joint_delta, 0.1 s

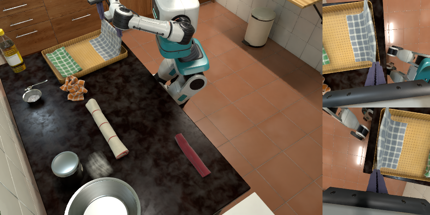R joints 99 59 -89 102 -83 99 -69, 447 -307 911, -3 -1 -100, 92 39 -3, 2. L joints 109 -2 -97 90 111 -82 22, 355 -90 911, -3 -1 -100, -92 -39 3, 2. Torso joints 276. Base. Camera 403 1348 1897, -14 -63 -77, -98 21 0

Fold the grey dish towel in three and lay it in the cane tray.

R501498499498501504500498 L499503502501502500499498 B500500500
